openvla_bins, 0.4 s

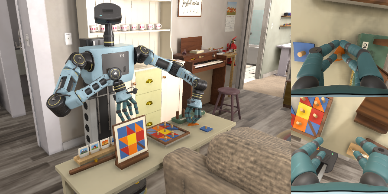R -79 92 1225, 33 93 15, -43 29 -86, 69, tips 19 -43 131, 19 43 131, -19 43 131, -19 -43 131. L 275 141 1460, -22 97 7, -74 -21 64, 0, tips 19 7 131, 19 -6 132, -19 -13 131, -19 13 131. Base. Camera 1407, 0 -95 -31

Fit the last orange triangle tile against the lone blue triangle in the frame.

128 128 128 128 128 128 158 128 128 128 128 128 128 128 128 128 128 128 128 128 112 121 128 120 125 0 128 128 128 128 128 128 128 128 128 128 128 128 128 128 128
